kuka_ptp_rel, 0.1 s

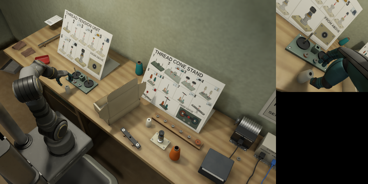R joints -14 -6 46 129 -41 52 100, 305 240 94, -1 1 -100, 97 -26 -1, 40, tips 13 13 104, 20 66 105, 5 66 105. Torso joints 470. Base. Camera -126 -649 1108, 49 40 -78, 63 -77 0

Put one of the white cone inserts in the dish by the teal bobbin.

PTP_REL {A1 0.04, A2 0.96, A3 0.40, A4 0.39, A5 -1.29, A6 -0.31, A7 1.59}
